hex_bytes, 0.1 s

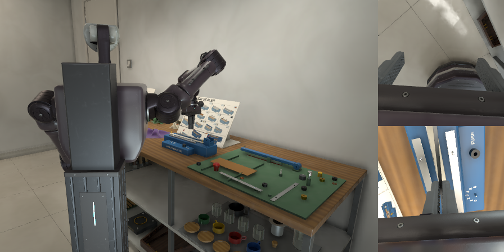R 18 341 1398, 0 100 0, -77 -1 -64, 4. L -519 589 1410, 0 100 0, 100 0 6, 110. Base. Camera 1237, 0 23 97, 100 -2 0

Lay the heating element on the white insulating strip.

77680588680780A7A4F6C800800800800800800000800800800
